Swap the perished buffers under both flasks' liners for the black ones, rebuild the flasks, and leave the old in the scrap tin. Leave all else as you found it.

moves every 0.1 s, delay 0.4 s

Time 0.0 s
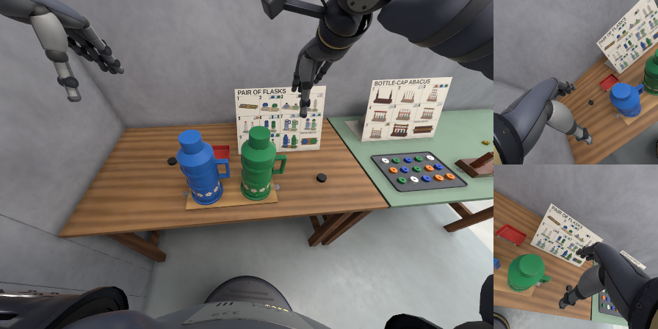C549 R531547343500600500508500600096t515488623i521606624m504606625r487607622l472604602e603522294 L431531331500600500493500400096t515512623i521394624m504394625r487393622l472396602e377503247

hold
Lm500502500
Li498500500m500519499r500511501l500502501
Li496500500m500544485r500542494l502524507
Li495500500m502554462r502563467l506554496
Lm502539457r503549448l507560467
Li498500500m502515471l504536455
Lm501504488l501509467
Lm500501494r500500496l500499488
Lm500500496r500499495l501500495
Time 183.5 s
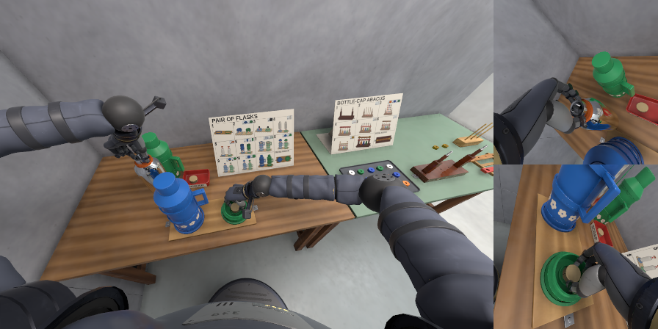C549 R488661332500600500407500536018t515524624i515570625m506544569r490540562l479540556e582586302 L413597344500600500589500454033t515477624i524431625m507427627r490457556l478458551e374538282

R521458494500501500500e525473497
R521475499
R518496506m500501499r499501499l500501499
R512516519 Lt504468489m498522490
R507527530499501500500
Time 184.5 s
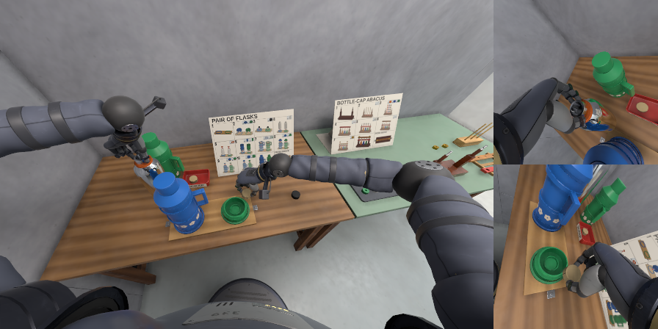C549 R500645341500600499407500537019t515524624i515570625m506545563r490542557l478542551e593575302 L413597344500600500589500454033t515477624i524431626m505427626r490457556l478458551e374538282

R501499500
B500500501
B502500508
B507500522
R499500500 L499499499 B512500539
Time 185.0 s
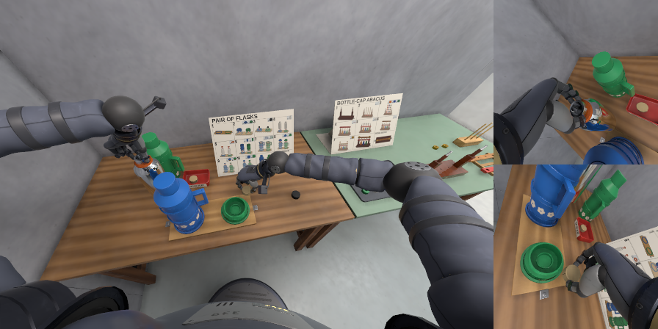C549 R500646344500600500407500537019t515524624i516570626m506545563r490542556l478542551e591575303 L413596344500600500589500454033t515477624i524431626m505427626r490457556l478458551e374538282

R498501501 B515501553
B518501563
R498499499 L498499499 B520501569
R499499499 B521501571
L500498499 B521501571
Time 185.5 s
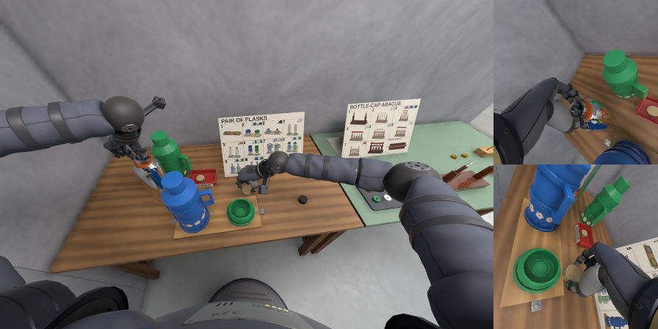C549 R500646345500600500407500538019t515524624i516570626m506545563r490542556l478542551e592575301 L413596344499600500589500454033t516477624i524431626m505427626r490457556l478458551e374538284

B519501566
Lt502468489m501521491 B516501557
B513501544
L502498498 B509501528
R503499499 L503498499 B504500512
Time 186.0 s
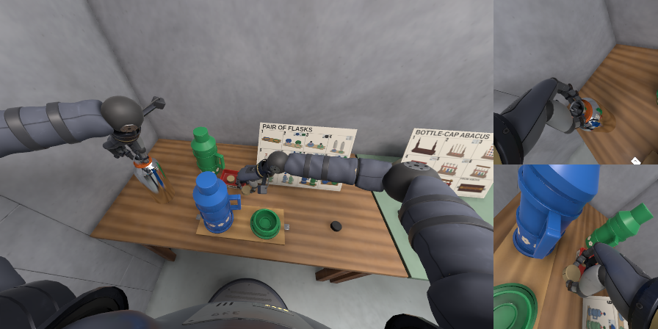C549 R499646344500600500407500537019t515524624i516570626m506545563r490542556l478542551e591575303 L413596343500600500589500454033t515477624i524431626m505427626r490457556l478458551e373538281

R504499499 L504498500
Rt502514497r500501499
L501498499
Le500496499
hold
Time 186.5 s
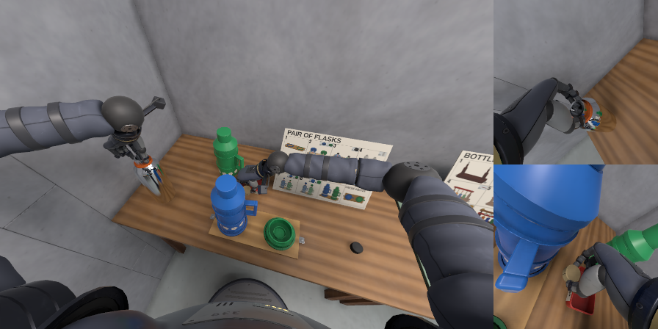C549 R500646344500600499407500538019t515524624i516570626m506545563r490542556l478542551e591575303 L413597343500600500589500454033t515477624i524432625m506427626r490457556l478458551e374538281

hold
hold
R501500499
R500501500
hold
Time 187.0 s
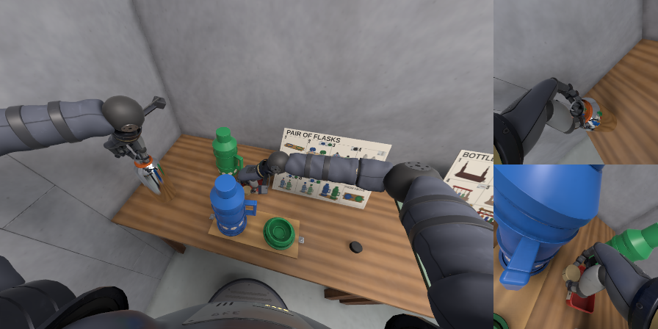C549 R500646344500600500407500538019t515524624i516570626m506545563r490543556l478542551e592575303 L413597344500600500589500454033t515477624i524432625m506427626r490457556l478458551e374537282

hold
hold
R501498499
R501492499
R500484500
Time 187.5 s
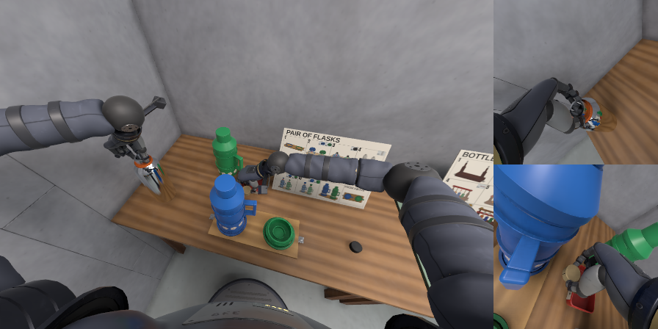C549 R500647344500600500407500538019t515524624i516570626m506545563r490543556l478542551e591576303 L413596344500600500589500454033t515477624i524432625m506427626r490457556l478458551e374537282

R500475503500502500500
R501469508500505500500
R505472516500511500500
R510481524500517500500
R515500529500522500500
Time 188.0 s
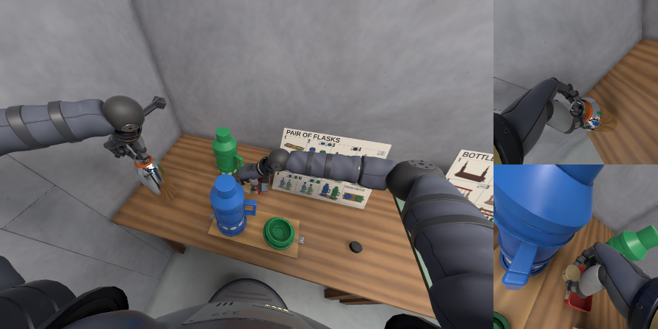C549 R500640345500600500408500539019t515524624i516570626m506545563r490543556l478542551e592573303 L413596344500600500589500454033t515477624i524432625m506427626r490457556l478458551e374537282

R518519531500525500500e497507500
R518537528500525500500
R516547524500524500500
R511543517500520500500t503514497i501486496
R507531511501514499500
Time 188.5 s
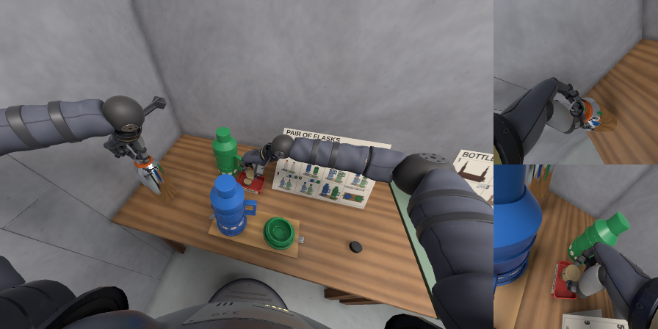C549 R505634356500600499422500563019t515524624i516570626m506545563r490543556l478542551e593569304 L413596344500600500589500454033t515477624i524432625m506427626r490457556l478458551e374537282

R504517505501507499500 Lt504468489i497516495
hold
hold
Rt500515497
R500501499
